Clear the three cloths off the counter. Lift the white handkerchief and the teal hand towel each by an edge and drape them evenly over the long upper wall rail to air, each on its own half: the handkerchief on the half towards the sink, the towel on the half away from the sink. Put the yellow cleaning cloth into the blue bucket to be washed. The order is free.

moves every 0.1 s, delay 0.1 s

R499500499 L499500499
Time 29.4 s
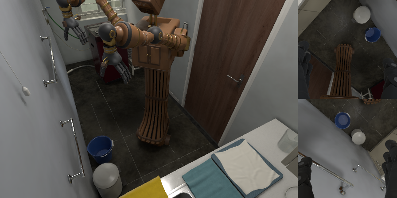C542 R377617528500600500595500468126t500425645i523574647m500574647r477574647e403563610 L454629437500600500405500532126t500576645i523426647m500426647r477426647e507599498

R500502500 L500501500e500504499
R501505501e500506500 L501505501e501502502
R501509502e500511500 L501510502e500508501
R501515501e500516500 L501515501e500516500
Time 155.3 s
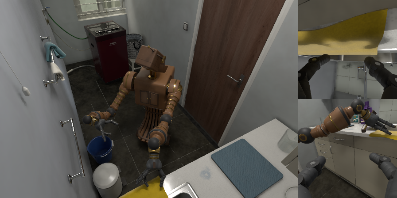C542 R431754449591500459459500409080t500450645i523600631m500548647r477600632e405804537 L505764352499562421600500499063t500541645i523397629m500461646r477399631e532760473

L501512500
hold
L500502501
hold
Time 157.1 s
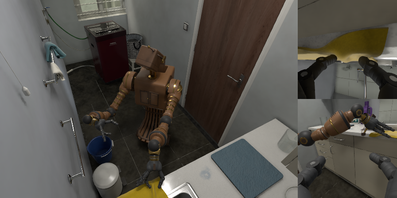C542 R431754449591500459459500409080t500450645i523600631m500548647r477600632e405804537 L506768352499561421600500499038t500529645i523397629m500474647r477400631e533764473

Lt500494500m500505500
Lt500494500m500506500
Lt500494500m500506500
Lt500494500m500506500
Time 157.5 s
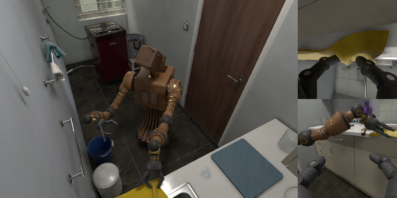C542 R431754449591500459459500409080t500450645i523600631m500548647r477600632e405804537 L506768352499561421600500499027t500524645i523397629m500479647r477400631e533764473

Lt500493500m500506500
Lt500493499m500506499
Lt500493499m500506499
Lt500493499m500506499
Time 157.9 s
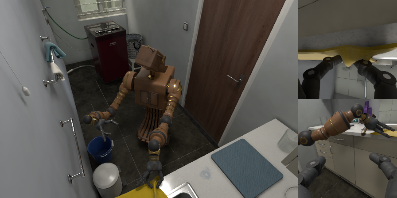C542 R431754449591500459459500409080t500450645i523600631m500548647r477600632e405804537 L506768352499561421600500499015t500518645i523397629m500485647r477400631e533764473

Lm500505500
Lt500495500m500505500
Lt500495500m500505500
Lt500495500m500506500
Lt500494499m500506499
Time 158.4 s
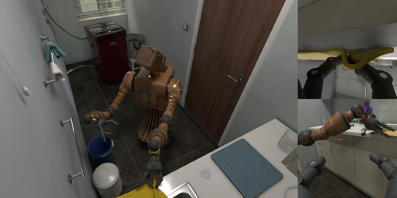C542 R431754449591500459459500409080t500450645i523600631m500548647r477600632e405804537 L506768352499561421600500499004t500512646i523397629m500490648r477400631e533764473

Lt500499499m500508499
Lt500493497i500501501m500511495r500498498
Lt500484493i500505504m500523488r500501500
Lt500476488i500506505m500532480r500504503
Lt500475487i500506505m500534478r500506505
Li500506505r500505504
